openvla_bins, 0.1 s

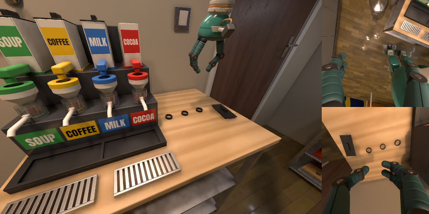R 153 -143 390, -3 75 66, -99 7 -13, 28, tips 0 -23 146, 12 22 147, -12 22 146. L -364 25 -188, 0 85 52, 79 -32 52, 126, tips 0 75 145, 12 -74 147, -12 -74 147. Base. Head -38 31. Camera 285, 0 -85 -52

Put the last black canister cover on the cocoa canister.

141 139 136 128 128 128 56 128 128 128 128 128 128 128 128 128 128 128 128 128 128 128 255 128 128 128 128 128 128 128 128 128 128 128 128 128 128
